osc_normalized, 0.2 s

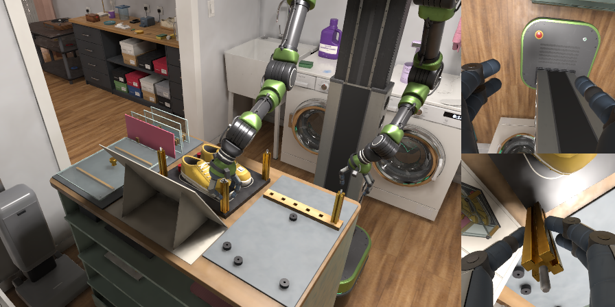R 669 -165 961, -5 3 -100, -87 49 6, 21, tips 0 -17 145, 12 15 145, -12 27 146. L 186 141 827, 0 0 -100, 0 -100 0, 83, tips 0 51 145, 12 -49 147, -12 -50 146. Base. Camera 1411 401 1748, -67 -49 -55, -59 81 0

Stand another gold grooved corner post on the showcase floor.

[0.004, -0.001, -0.023, 0.000, 0.000, 0.000, 0.90, 0.000, 0.000, 0.000, 0.000, 0.000, 0.000, 0.000, 0.000, 0.000, 0.000, 0.000, 0.000, 0.000, 0.000, 0.000, -0.33, 0.000, 0.000, 0.000, 0.000, 0.000, 0.000, 0.000, 0.000, 0.000, 0.000, 0.000, 0.000]
